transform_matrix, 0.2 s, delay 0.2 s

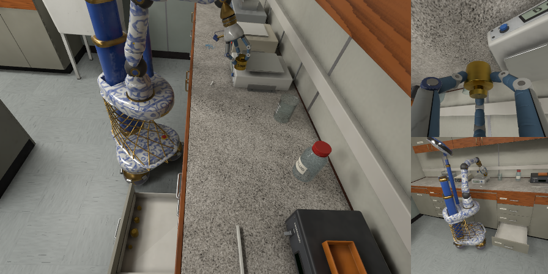R 484 296 904, 49 13 -86, 19 95 25, 45, tips 0 -33 146, 26 16 146, -24 14 146. Camera 987 -502 1402, -42 51 -75, 71 70 8
matrix: -0.850 0.191 0.491 0.484 0.286 0.950 0.127 0.296 -0.442 0.249 -0.862 0.904; gripper: 0.045; thumb: 0.000 -0.033 0.146; index: 0.026 0.016 0.146; middle: -0.024 0.014 0.146

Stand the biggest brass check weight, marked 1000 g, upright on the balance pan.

matrix: -0.866 0.134 0.482 0.446 0.238 0.958 0.161 0.393 -0.440 0.255 -0.861 0.920; gripper: 0.030; thumb: 0.000 -0.006 0.135; index: -0.009 -0.004 0.124; middle: 0.009 -0.003 0.124
